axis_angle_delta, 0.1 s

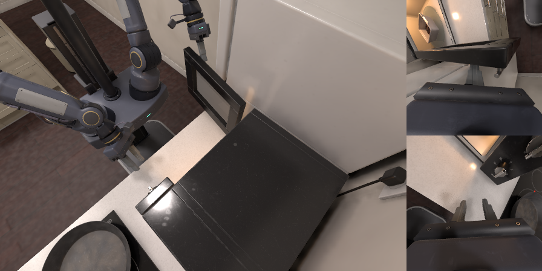R 421 -131 1029, 60 3 -80, 57 -72 40, 38. L 319 317 1154, 53 -20 -82, -75 35 -57, 0. Camera 759 -128 1699, -33 32 -89, 71 70 -1

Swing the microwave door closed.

right position: 0.0 0.0 0.0
left position: -0.6 -4.3 0.0; rotation: 0.08 0.12 -0.99 3.5; gripper: 0.0
